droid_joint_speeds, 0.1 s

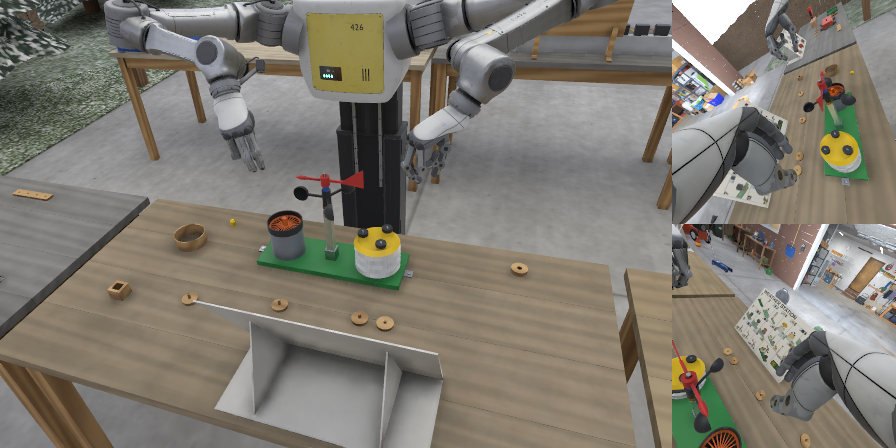R joints 88 63 -83 129 62 -52 74, 584 -61 344, -8 17 -98, 89 45 1, 29, tips 15 28 134, 25 73 136, 7 74 136, -11 44 71. L joints 102 95 -106 131 106 -35 -10, 525 303 323, 0 0 -100, -56 83 0, 24, tips 15 -31 134, 25 -70 136, 7 -71 135, -11 -44 71. Torso joints 797. Base. Camera 1404 446 847, -75 -30 -59, -33 94 -7

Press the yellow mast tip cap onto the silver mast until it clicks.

[0.01, 0.38, -0.07, -0.37, 1.06, 0.53, -1.81, 0.72, 0.000, 0.000, 0.000, 0.000, 0.000, 0.000, 0.000, 0.000, 0.000, 0.000, 0.000, 0.000, -0.02, 0.00, -0.01, 0.01, -0.03, 0.03, 0.01, 0.77, 0.000, 0.000, 0.000, 0.000, 0.000, 0.000, 0.000, 0.000, 0.000, 0.000, 0.000, 0.000, 0.011, 0.000, 0.000, 0.00]
